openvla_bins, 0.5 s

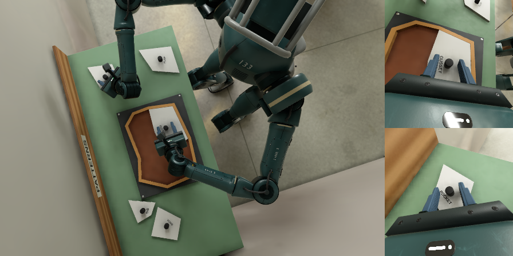R -355 -208 1153, -64 -34 69, 56 -82 11, 46. L -106 -1 1126, -27 -62 74, 94 -34 5, 46. Base. Camera 1154, 1 -11 -99

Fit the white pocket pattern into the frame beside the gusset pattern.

128 128 129 128 128 128 14 128 128 128 128 128 128 106 128 128 128
